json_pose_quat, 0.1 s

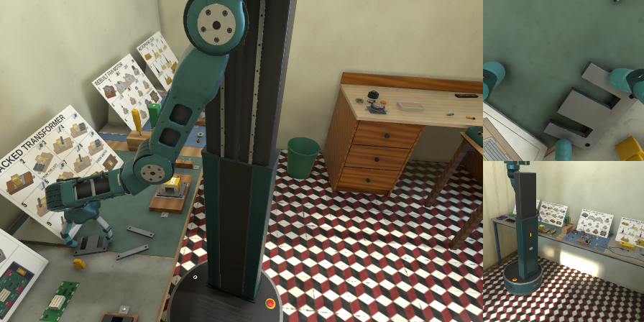R 181 -390 824, 0 0 -100, 86 51 0, 105, tips 0 -69 153, 49 28 153, -49 28 153. Base. Camera 578 211 1573, -76 -23 -61, -32 95 4
{"arm": {"position": [0.181, -0.390, 0.824], "rotation": [0.002, 0.497, 0.868, -0.001], "gripper": 0.105, "thumb": [0.000, -0.069, 0.153], "index": [0.049, 0.028, 0.153], "middle": [-0.049, 0.028, 0.153]}, "base": [0.000, 0.000, 0.000]}

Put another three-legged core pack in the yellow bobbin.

{"arm": {"position": [0.178, -0.386, 0.834], "rotation": [0.002, 0.516, 0.857, 0.000], "gripper": 0.090, "index": [0.032, 0.018, 0.151], "middle": [-0.032, 0.018, 0.151]}}
